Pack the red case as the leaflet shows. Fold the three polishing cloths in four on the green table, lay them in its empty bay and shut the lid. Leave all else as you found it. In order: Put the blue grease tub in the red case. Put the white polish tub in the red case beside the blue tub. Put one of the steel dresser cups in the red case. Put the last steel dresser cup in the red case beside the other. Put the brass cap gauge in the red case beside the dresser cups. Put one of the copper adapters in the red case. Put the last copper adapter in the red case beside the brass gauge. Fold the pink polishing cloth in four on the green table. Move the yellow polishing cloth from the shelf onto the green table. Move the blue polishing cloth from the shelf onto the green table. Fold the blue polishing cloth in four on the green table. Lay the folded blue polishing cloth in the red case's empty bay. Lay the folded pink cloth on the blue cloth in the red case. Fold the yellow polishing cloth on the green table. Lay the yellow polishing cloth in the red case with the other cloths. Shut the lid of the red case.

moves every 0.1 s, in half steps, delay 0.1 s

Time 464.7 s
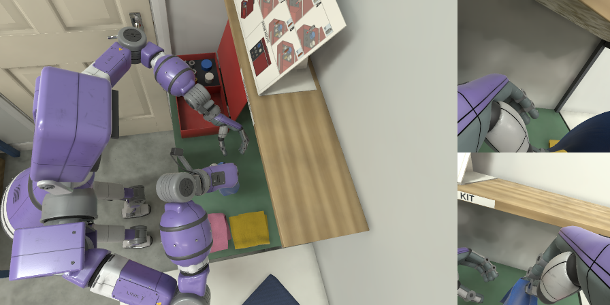C568 R517697313513591538598483508000t515544623i522550626m504547625r488547622e496691225 L528726338514553416401501483042t515482625i521425626m504425625r487424621e438699421

L506514476t500499500i500501500
L506514474t500501500
L506514474i500499500
L506514474
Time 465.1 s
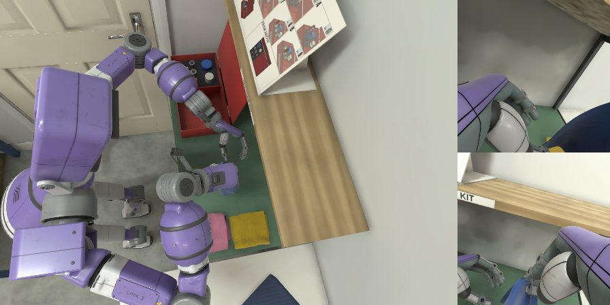C568 R517697313513591538598483508000t515544623i522550626m504547625r488547622e496691225 L529730331514553416401500484039t515480624i521426626m504426625r487425621e442703418

L506514476e518514489
L506514476e518512489
L506512474
L504514476
